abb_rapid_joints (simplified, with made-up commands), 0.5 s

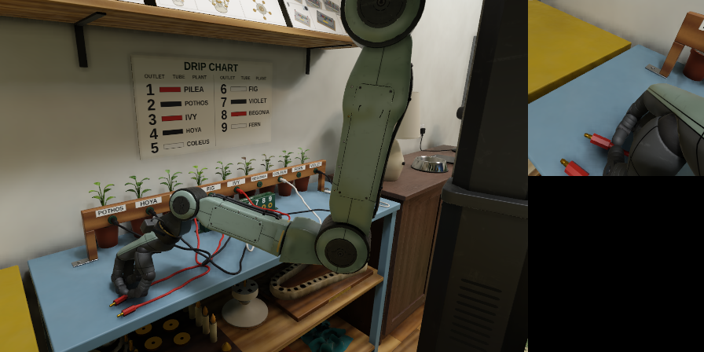R joints -17 -2 104 13 -67 20, 517 228 780, -15 39 -91, 99 10 -12, 0, tips 22 45 129, 25 64 131, 8 54 76, -13 52 67. Torso joints 655. Base. Camera -109 573 1263, 56 -78 -28, -81 -59 1
MoveAbsJ [-17.2,-1.7,103.7,13.3,-67.5,19.7], v10, fine, tool0;
g_MoveTo 0.0;
Set_thumb [22.4,44.8,128.9];
Set_index [25.0,64.5,131.0];
Set_middle [8.4,54.1,76.0];
Set_ring [-13.4,51.8,67.4];
Set_torso [655.2];
Set_base [0.0,0.0,0.0];

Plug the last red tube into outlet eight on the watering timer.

g_MoveTo 10.9;
Set_thumb [22.3,35.3,129.0];
Set_index [22.9,77.3,130.9];
Set_middle [7.4,52.4,89.6];
Set_ring [-13.3,48.4,79.5];
